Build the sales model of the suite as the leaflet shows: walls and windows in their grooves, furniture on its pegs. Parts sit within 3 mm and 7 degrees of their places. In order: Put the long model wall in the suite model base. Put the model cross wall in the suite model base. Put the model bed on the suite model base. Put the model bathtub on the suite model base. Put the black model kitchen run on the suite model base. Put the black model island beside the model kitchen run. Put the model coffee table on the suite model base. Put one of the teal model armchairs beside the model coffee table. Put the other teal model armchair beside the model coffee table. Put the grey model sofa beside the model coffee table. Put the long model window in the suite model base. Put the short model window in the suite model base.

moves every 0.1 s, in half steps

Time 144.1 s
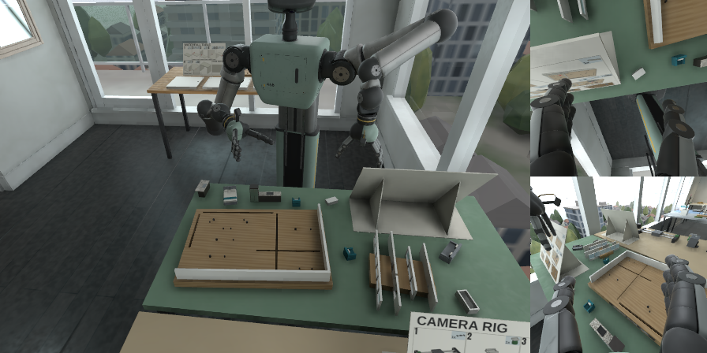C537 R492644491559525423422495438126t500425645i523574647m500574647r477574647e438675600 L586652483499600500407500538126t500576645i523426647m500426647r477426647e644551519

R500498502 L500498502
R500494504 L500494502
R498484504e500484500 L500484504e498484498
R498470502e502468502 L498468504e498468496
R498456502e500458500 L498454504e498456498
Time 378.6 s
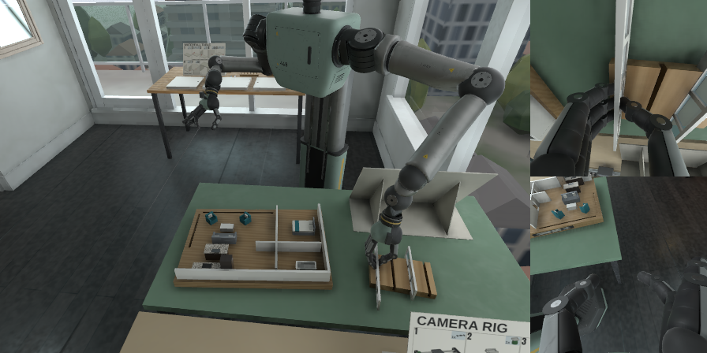C537 R434660568485571431402500522056t500463645i523598633m500536647r477600632e506619655 L587701407484596479596510473000t500508644i523495646m500494646r477494646e643573443

L500480503
L497460503t500480488i500511495m500512494r500512494
L493436504500502500500t500483491i500509496m500510496r500510496
L487420509500504500500
L466412520499510499500t500481489i500510495m500511495r500511495
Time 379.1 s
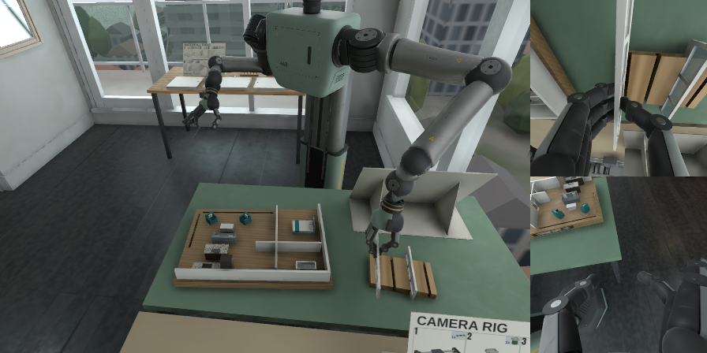C537 R434660568485571431402500522056t500463645i523598633m500536647r477600632e506619655 L585686408483596479595510471000t500508644i523495646m500494646r477494646e649569448

L447418531499516496500t500478488i500512495m500513494r500513494
L431428540499522496500t500476485i500513494m500514493r500514493
L421440544499526496500t500475484i500514493r500515492
L414452548497528494500
L410460552496530496500m500514493r500514493
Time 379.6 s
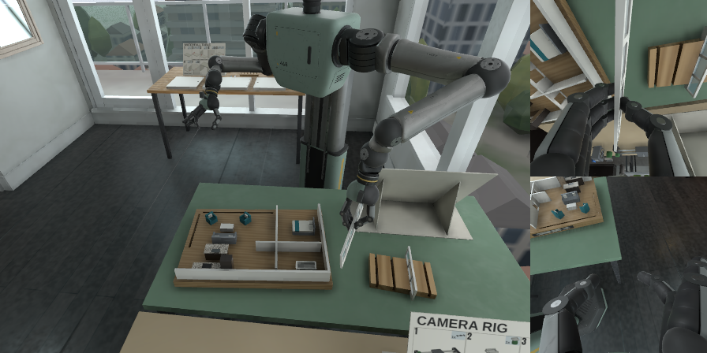C537 R434660568485571431402500522056t500463645i523598633m500536647r477600632e506619655 L568670419483597480587506452000t500508644i523495646m500495646r477495646e646569445

L408466553496530496500t500477487i500513494m500513494r500513494e435510443
L407472555496530496500t500483491i500509496m500510496r500510496e418504436
L408478553493530495500
L408482556493532495500m500510495r500510495
L408486556496532496500
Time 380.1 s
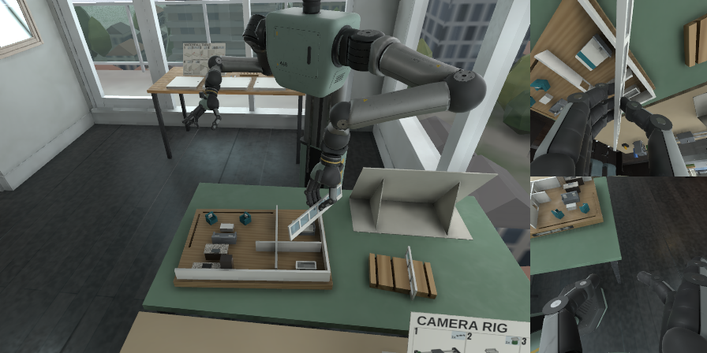C537 R434660568485571431402500522056t500463645i523598633m500536647r477600632e506619655 L540662435481596480567498426000t500508644i523495646m500495646r477494646e623571429

L406488557494532497500
L409494558494530497500e370502464
L409496558493532498500e370494472
L411500556493532498500e368488485
L408504556494532500500e367488499
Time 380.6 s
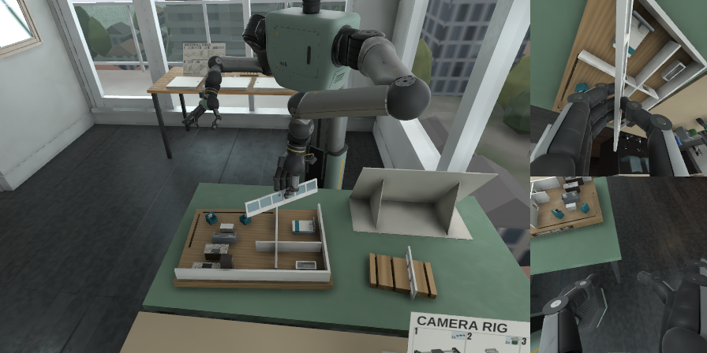C537 R434660568485571431402500522056t500463645i523598633m500536647r477600632e506619655 L514662451478596480542491410000t500508644i523495646m500495646r477494646e587571421

Re500500500 L411508556494530500500e375496508
L412510555493530501500e380488519
L412516555493532501500t500481490i500510496m500511495r500511495e387492524
L414526554493532501500t500479488i500512495m500513494r500512494e398512533
L417532551493530501500t500476486i500513494m500514493r500514493e412526534
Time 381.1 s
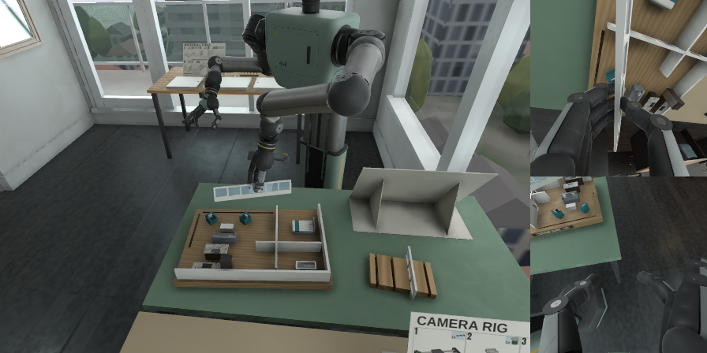C537 R433660568485571431402501522056t500463645i523598633m500536647r477600632e506619655 L489667466473594481514485402000t500508644i523495646m500495646r477494646e555570426

L421540550494528503500t500475485i500514493m500515493r500515493e423536540
L433552545494526503500e443552535
L446558535496522501500
L466560522499514501500
L487552509499506501500
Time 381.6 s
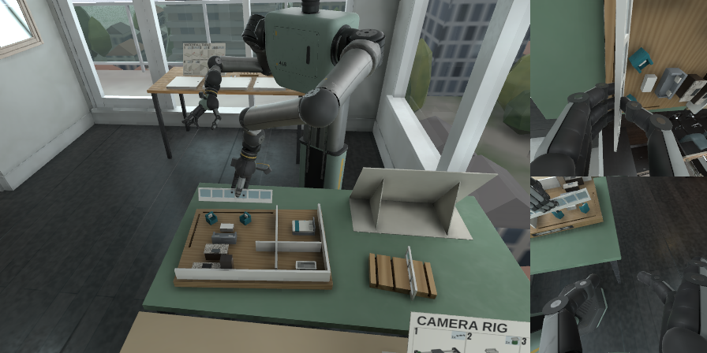C537 R433660569485571431402501522056t500463645i523598633m500536647r477600632e506619655 L474682476469594483496481402000t500508644i523495646m500495646r477495646e539582436

L500540503
L504528499
L504520499t500477486i500513493m500513493r500513493
L503514500t500483491i500510495m500510495r500510495
L504508502i500509496
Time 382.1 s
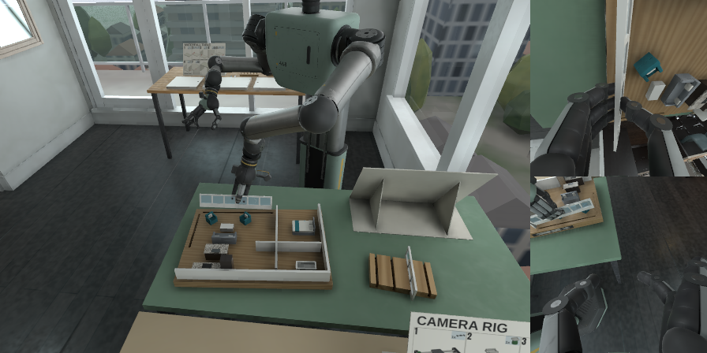C537 R434660568485571431402501522056t500463645i523598633m500536647r477600632e506619655 L473689476469593483495481402000t500508644i523495646m500495646r477495646e539587437

L503504500
hold
L503500500
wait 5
L504498499
L506498497
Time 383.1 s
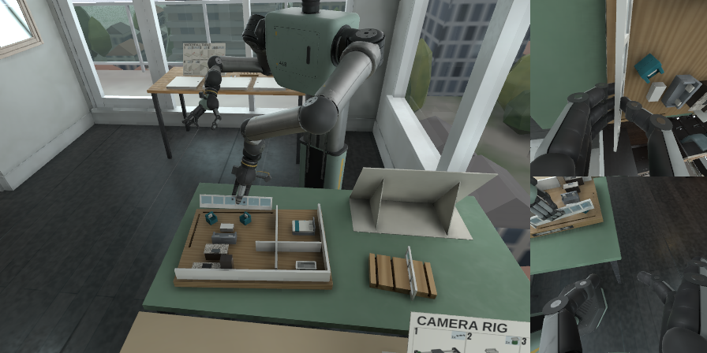C537 R433660568485571431402501522056t500463645i523598633m500536647r477600632e506619655 L473690476469593483496481402000t500508644i523495646m500495646r477494646e539588437

hold
hold
hold
L504510499507504502500
L506518497511506503500
L506516497508504503500t500482491i500511495m500511495r500511495
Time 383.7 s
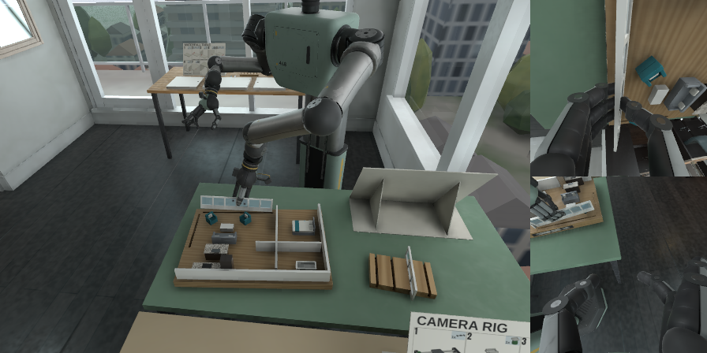C537 R433660569485571431402501522056t500463645i523598633m500536647r477600632e506619655 L474692475468594488493485401000t500508644i523495646m500495646r477494646e543588435

L506512500t500483491i500510495
L503508503r500510495
L501508504
L503504506
L507502507500498500500
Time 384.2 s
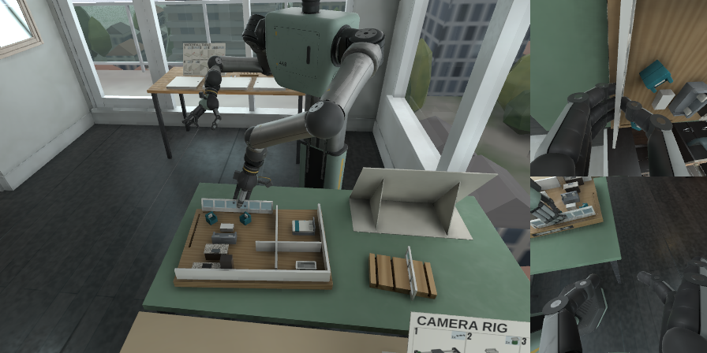C537 R433660569485571431402501522056t500463645i523598633m500536647r477600632e506619655 L474695476467594489493486401000t500508644i523495645m500495646r477494646e543590435

L510500505503498500500
L508500500506500500500
L507500493511500501500
L509500489520500501500t500482490r500512494
L511502485527502500500t500479488i500511495m500513494r500514493
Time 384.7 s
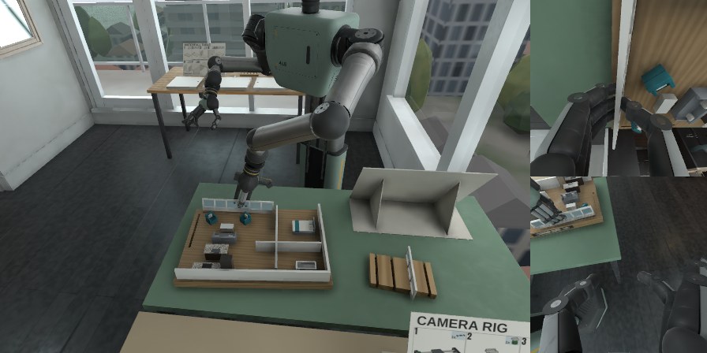C537 R433660569485571431402501522056t500463645i523598633m500536647r477600632e506619655 L475695476467594497494495400000t500508644i523495645m500495646r477494646e548590433

L512504484530504497500t500477486i500512494m500514493r500515492
L512506486527504494500t500475485i500513494m500515492r500516492
L510508491520504493500
L509510495510502493500
L508510500505502493500
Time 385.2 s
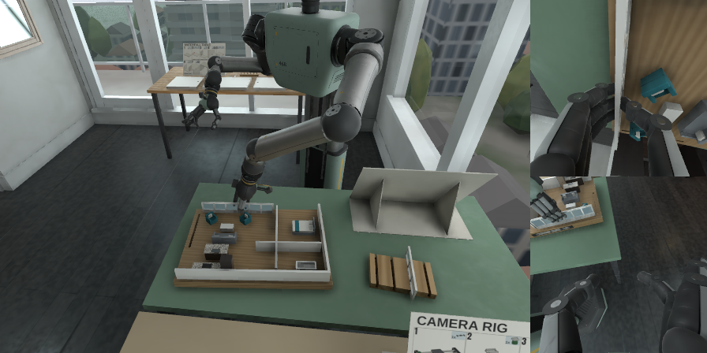C537 R433660568485571431402501522056t500463645i523598633m500536647r477600632e506619655 L474696473471594517491515402000t500508644i523495646m500495646r477495646e553590431

L508510500502500493500
L506510500499500493500
hold
L506504500
hold
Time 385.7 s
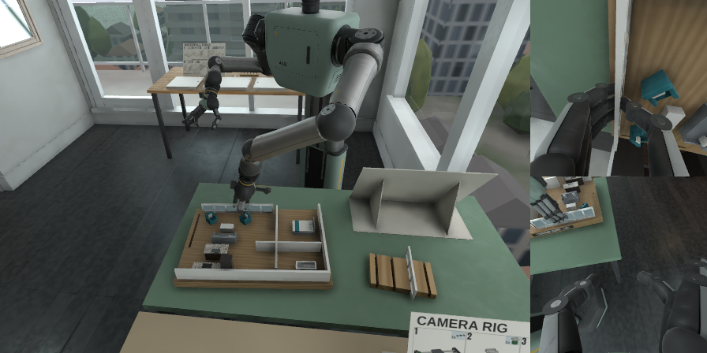C537 R434660568485571431402501522056t500463645i523598633m500536647r477600632e506619655 L474697473475595517492516402000t500508644i523495646m500495646r477495646e550591432

hold
L503498500500500500500
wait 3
L503500500t500479488i500512494m500513493r500513493
L503502500t500491496i500505498m500505498r500506498
L506504500t500501500i500499500m500499500r500499500
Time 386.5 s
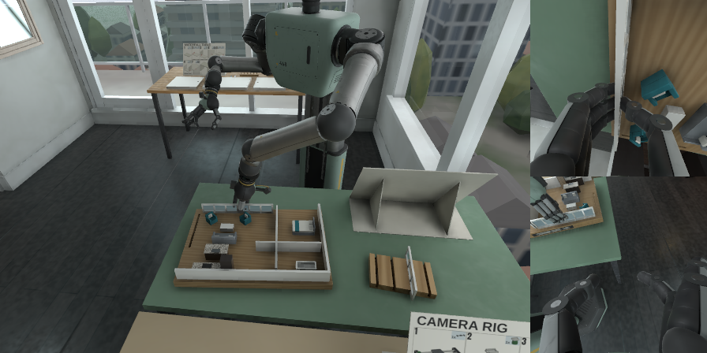C537 R434660568485571431402501522056t500463645i523598633m500536647r477600632e506619655 L474697473475595517492516402000t500508644i523495646m500495646r477495646e550591432

hold
Lt500501500i500499500r500499500
Lm500499500
Lt500502500i500498500m500498500r500498500
L503500500t500506500i500493500m500493500r500492500
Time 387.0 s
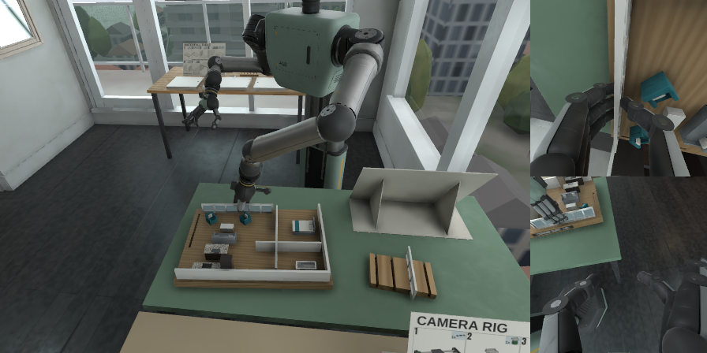C537 R433660568485571431402501522056t500463645i523598633m500536647r477600632e506619655 L474698473475595517492516402001t500511644i523492646m500492646r477492646e550591432

Lt500511500i500490500m500491500r500490500
Lt500508500
hold
Lm500497500
hold
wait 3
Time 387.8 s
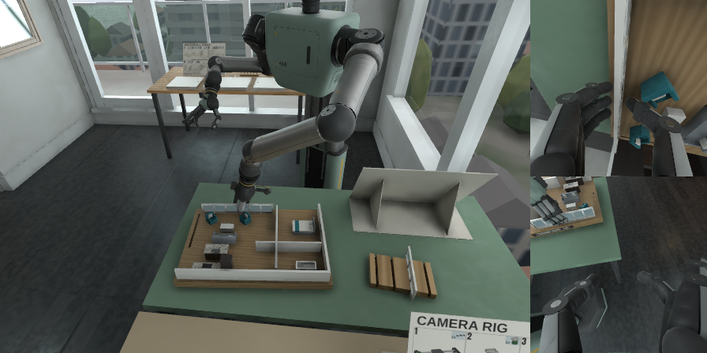C537 R434660568485571431402501522056t500463645i523598633m500536647r477600632e506619655 L474698473475595517492516402020t500520644i523483646m500482646r477483646e550591432

L503496500
L503490500
L503482500
L503476500
L501474501
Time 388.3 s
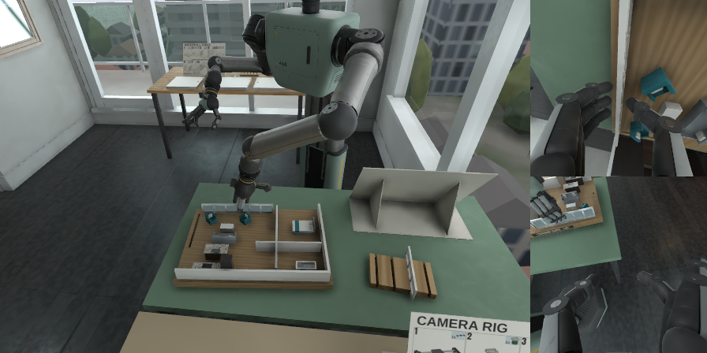C537 R434660568485571431402501522056t500463645i523598633m500536647r477600632e506619655 L474694473475595517492516402020t500520644i523483646m500482646r477483646e551589431

L501482499
L503492500
hold
hold
L503480500t500501500i500498500m500499500r500498500
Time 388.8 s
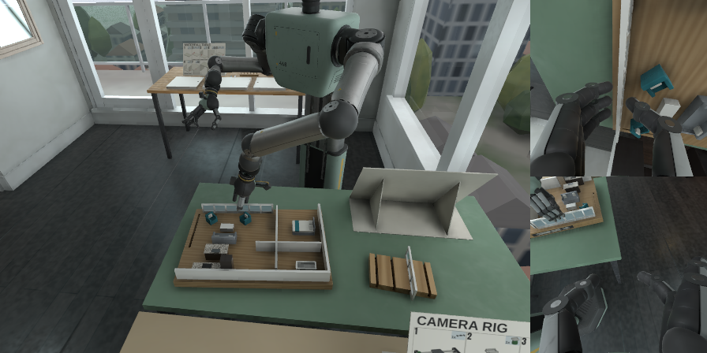C537 R434660568485571431402501522056t500463645i523598633m500536647r477600632e506619655 L474692473475595517492516402020t500520644i523483646m500482646r477483646e551588431

L504460499
L518446490500494500500r500499500
L538440479500488500500
L564446466500482500500e570466470
L583460455499478501500e591470469
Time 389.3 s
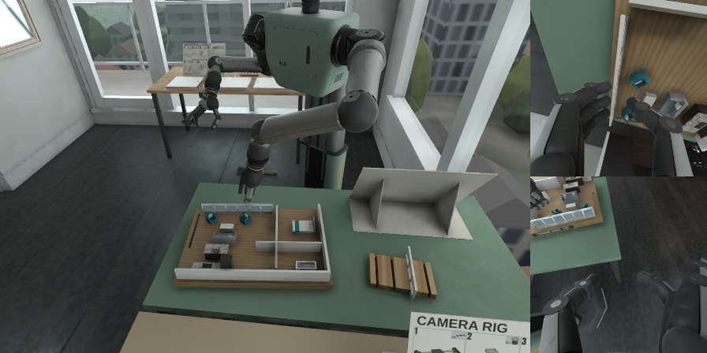C537 R433660568485571431402501522056t500463645i523598633m500536647r477600632e506619655 L484678467473595514502515401021t500520644i523481646m500481646r477481646e561580425

L592472450499476501500e603476474
L593478451499474501500e606482483
L593482451499474501500e608484491
L593486451500474500500e612486499
L593488451499472501500e613488509
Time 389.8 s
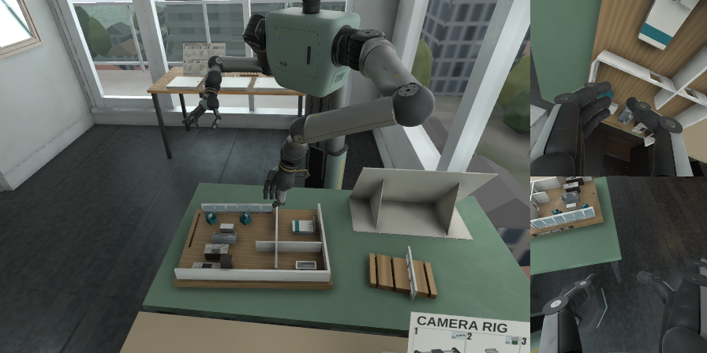C537 R434660568485571431402501522056t500463645i523598633m500536647r477600632e506619655 L507673454470595507523514404021t500520644i523481646m500481646r477481646e591575421

L595490450499472501500e615490517
L595494450499474501500e612490526
L595494450499474501500e609486534
L593494451497474500500
L592496449497474500500
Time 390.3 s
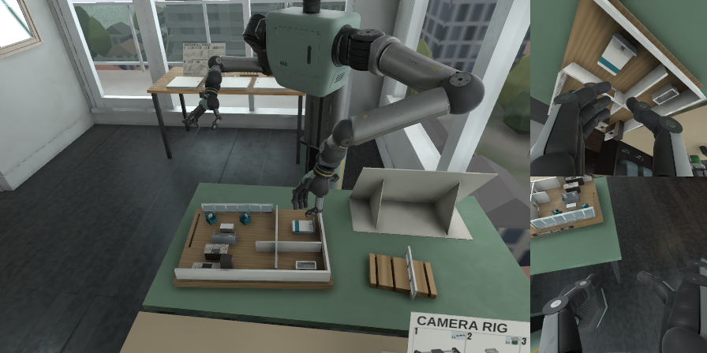C537 R434660568485571431402500522056t500463645i523598633m500536647r477600632e506618655 L532671440468595497547514413021t500520644i523481646m500481646r477481646e622572429

L592500450497474500500
L595500450497472500500
L593500451497472500500
L595500450497472500500
L592502452497474500500
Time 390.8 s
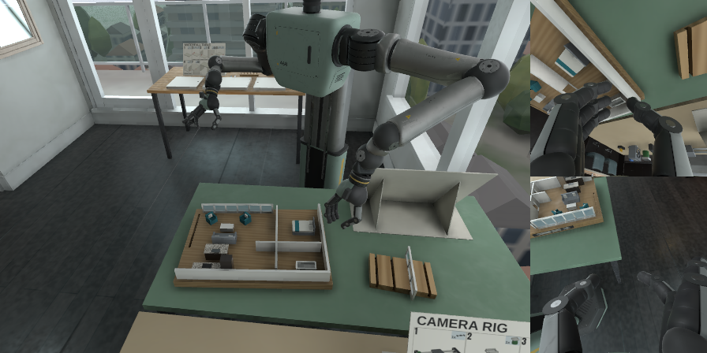C537 R434660568485571431402501522056t500463645i523598633m500536647r477600632e506619655 L558672425469594487568512428021t500520644i523481646m500481646r477481646e645569445

L592504452497474500500
L592506449497474500500e544494555
L590508451497474500500e536498549
L590510451497474500500e529500544
L589512452497474500500
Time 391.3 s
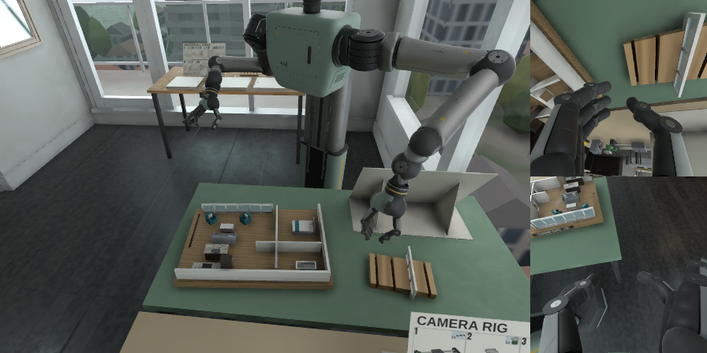C537 R434660568485571431402500522056t500463645i523598633m500536647r477600632e506619655 L583674410474594478584511447021t500520644i523481646m500481646r477481646e657567459

L589516452497474500500
L589520452499474499500
L585526453499474499500
L571532460496478498500
L552538472496484498500
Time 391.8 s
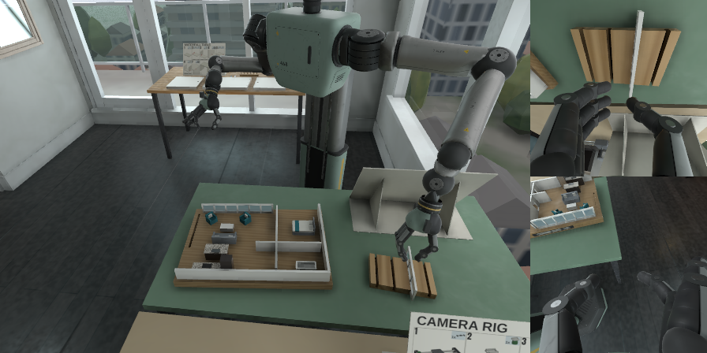C537 R434660568485571431402500522056t500463645i523598633m500536647r477600632e506619655 L607682396480594471595510469021t500520644i523481646m500481646r477481646e659566462

L530538486499492499500
L514530495
L503520500
L499514501
L500512503
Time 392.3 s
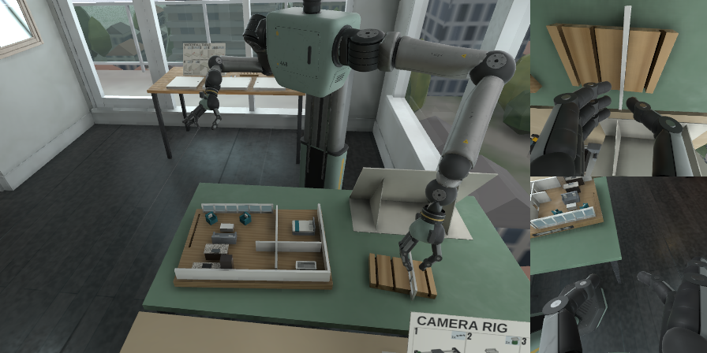C537 R434660568485571431402500522056t500463645i523598633m500536647r477600632e506619655 L610690394481594470595510471021t500520644i523481646m500481646r477481646e657567458

L500508503
hold
L499500501
hold
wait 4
L498498504
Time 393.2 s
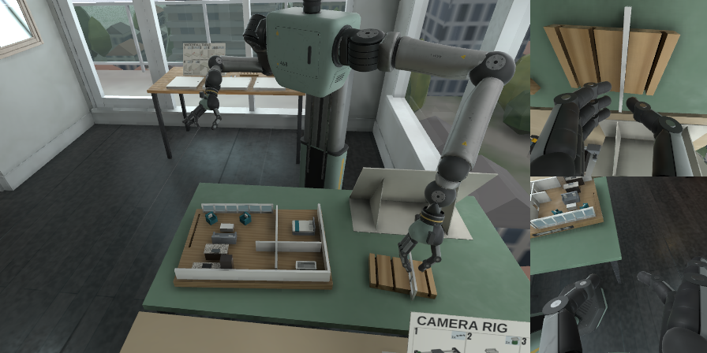C537 R434660568485571431402500522056t500463645i523598633m500536647r477600632e506619655 L610691394481594470595510471021t500520644i523481646m500481646r477481646e656568457

hold
hold
hold
L501510501t500498500i500503500m500503500r500503500
L501522501499498499500i500501500m500501500r500501500
L500534503t500488496i500506498m500506498r500506498
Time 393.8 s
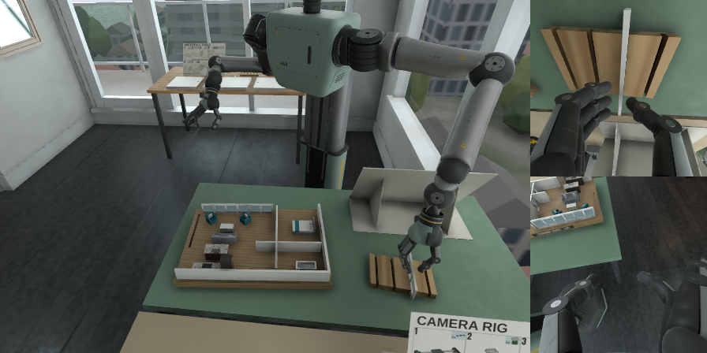C537 R434660568485571431402500522056t500463645i523598633m500536647r477600632e506619655 L610693395482594470596510472019t500519644i523482646m500483646r477483646e655568455

L499536501t500499500i500502500m500501500r500501500
L500530503t500496499i500503500m500502500r500503500
L500518503t500490496i500506498m500506498r500506498
L500508503t500502501i500499500m500499500r500499500
Lt500504502i500498501m500498501r500498501
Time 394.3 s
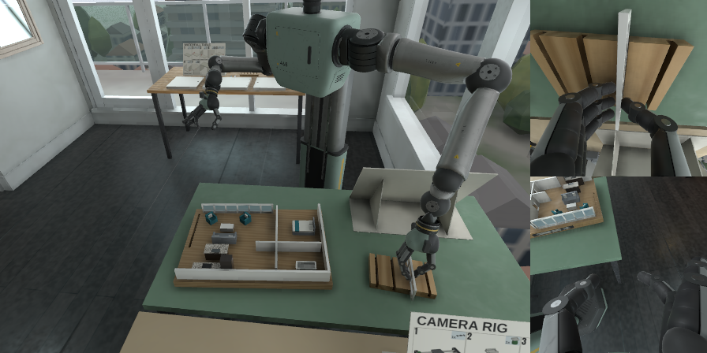C537 R434660568485571431402500522056t500463645i523598633m500536647r477600632e506619655 L610700395482594470596509472005t500511642i523488645m500488645r477488645e651570450

hold
hold
Lt500502501
Lt500498500i500503500m500503500r500503500
Lt500496500i500505500m500504500r500505500
Lm500505500r500505500
